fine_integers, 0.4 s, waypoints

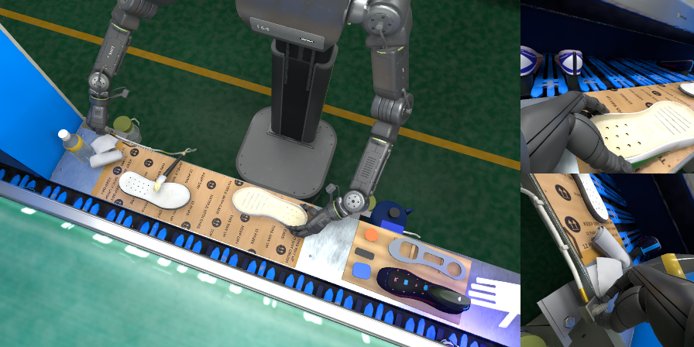R 371 -583 13, 6 -24 -97, 97 22 0, 7, tips 10 25 105, 14 52 106, 5 37 63, -8 34 56, -18 33 50. L 450 162 26, -9 -76 -64, -99 13 -1, 71, tips 13 3 104, 18 -80 106, 4 -81 106, -10 -81 102, -23 -78 91. Base. Camera 781 188 1252, -33 -14 -93, -34 94 -2
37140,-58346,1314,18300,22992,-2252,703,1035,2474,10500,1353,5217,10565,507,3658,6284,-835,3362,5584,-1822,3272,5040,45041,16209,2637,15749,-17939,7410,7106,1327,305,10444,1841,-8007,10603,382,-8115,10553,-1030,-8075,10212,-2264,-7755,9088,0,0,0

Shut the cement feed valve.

37318,-58537,1217,22624,20334,-1576,0,1407,2907,10370,1296,5151,10551,496,3639,6241,-846,3375,5557,-1801,3268,4979,45119,16369,2633,15761,-17904,7389,7737,1317,653,10426,1850,-8337,10594,388,-8520,10554,-1030,-8457,10218,-2347,-8055,8982,-43,-5,-2
